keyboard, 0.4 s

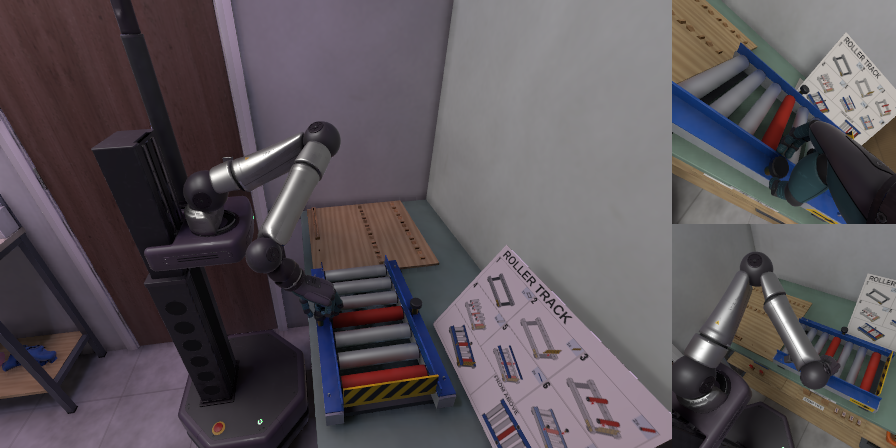R -60 634 562, -1 100 -2, 99 1 12, 37, tips 15 21 124, 23 73 126, 6 72 125, -10 40 66, -22 39 60. Base. Camera 745, -2 55 84, 100 3 0

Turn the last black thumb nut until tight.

> f2 w2 q45 x12 thumb 0 10 0 index 0 -10 0 middle 0 -5 0
